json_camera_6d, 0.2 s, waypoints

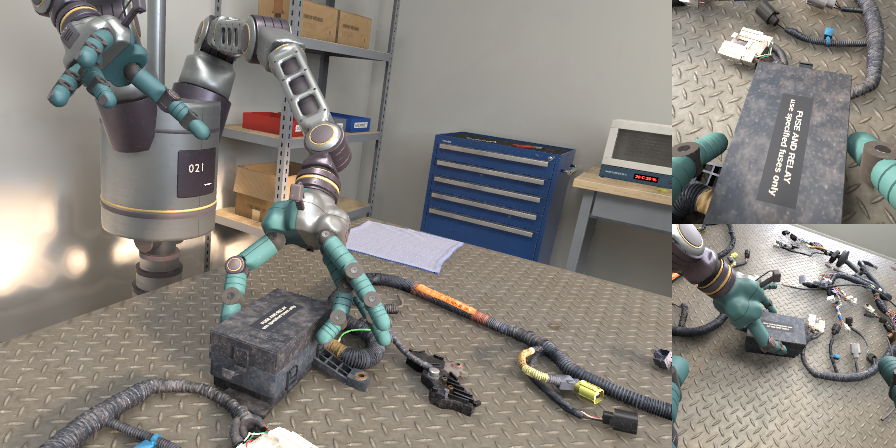R -313 -192 918, 64 70 -30, -38 -5 -92, 202, tips 0 -119 232, 37 164 206, 0 116 235, -37 164 206. L -88 153 839, -21 85 -47, -97 -13 19, 129, tips 0 83 232, 37 -162 208, 0 -74 235, -37 -162 208. Camera 475, 11 -95 -28
{"right": {"position": [-0.313, -0.192, 0.918], "rotation": [0.665, -0.710, -0.233, -0.377, -0.051, -0.925], "gripper": 0.202, "thumb": [0.000, -0.119, 0.232], "index": [0.037, 0.164, 0.206], "middle": [0.000, 0.116, 0.235], "ring": [-0.037, 0.164, 0.206]}, "left": {"position": [-0.088, 0.153, 0.839], "rotation": [-0.099, -0.501, -0.860, -0.973, -0.134, 0.190], "gripper": 0.129, "thumb": [0.000, 0.083, 0.232], "index": [0.037, -0.162, 0.208], "middle": [0.000, -0.074, 0.235], "ring": [-0.037, -0.162, 0.208]}}

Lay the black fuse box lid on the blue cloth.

{"right": {"position": [-0.313, -0.192, 0.918], "rotation": [0.664, -0.711, -0.232, -0.378, -0.051, -0.924], "gripper": 0.202, "thumb": [0.000, -0.119, 0.232], "index": [0.037, 0.163, 0.207], "middle": [0.000, 0.116, 0.235], "ring": [-0.037, 0.163, 0.207]}, "left": {"position": [-0.088, 0.153, 0.839], "rotation": [-0.099, -0.501, -0.860, -0.973, -0.132, 0.188], "gripper": 0.128, "thumb": [0.000, 0.082, 0.232], "index": [0.037, -0.164, 0.206], "middle": [0.000, -0.079, 0.235], "ring": [-0.037, -0.164, 0.206]}}
